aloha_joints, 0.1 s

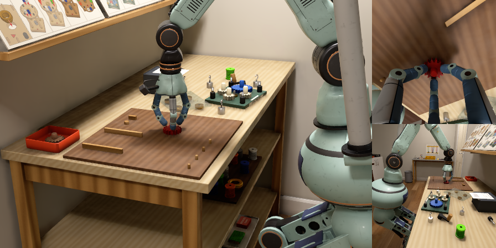R joints -16 17 114 -6 39 85, 396 120 38, 0 -1 -100, 44 -90 1, 31, tips 0 -23 146, 20 12 146, -21 12 146. Torso joints 155. Base. Camera -100 1387 554, 32 -88 -36, -94 -33 -1
[-0.287, 0.290, 1.991, -0.098, 0.678, 1.475, 0.22, 0.000, -0.023, 0.146, 0.020, 0.012, 0.146, -0.021, 0.012, 0.146, 0.155, 0.000, 0.000, 0.000]

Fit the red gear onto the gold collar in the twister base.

[-0.286, 0.290, 1.991, -0.098, 0.677, 1.474, 0.20, 0.000, -0.021, 0.146, 0.018, 0.011, 0.146, -0.019, 0.011, 0.146, 0.155, 0.000, 0.000, 0.000]
